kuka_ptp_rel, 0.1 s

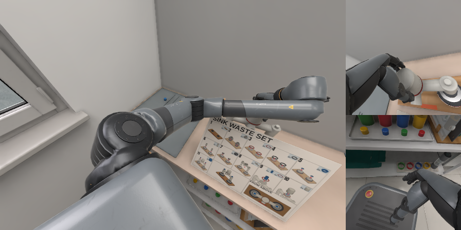R joints -14 13 -33 51 -148 15 -162, 190 -65 478, -37 37 -85, 90 -9 -43, 96, tips 17 -13 122, 29 106 123, 6 107 125, -18 107 121. L joints 62 29 -47 82 26 -111 97, 679 142 1075, 2 0 -100, -59 -81 -1, 75, tips 17 -1 124, 28 -92 125, 6 -92 125, -13 -40 66. Torso joints 710. Base. Head 54 46. Camera 97 66 1466, 41 56 -72, 81 -59 0

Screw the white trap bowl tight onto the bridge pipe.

R: PTP_REL {A1 -0.03, A2 -0.03, A3 0.05, A4 0.03, A5 -0.09, A6 0.03, A7 0.02}
L: PTP_REL {A1 -0.22, A2 0.28, A3 0.06, A4 0.46, A5 0.01, A6 0.21, A7 -0.32}
L: GRIP(67.1)
L: SET_thumb({thumb_x 0.1, thumb_y -1.9, thumb_z 0.0})
L: SET_index({index_x -0.2, index_y 2.1, index_z 0.0})
L: SET_middle({middle_x 0.0, middle_y 2.6, middle_z 0.0})
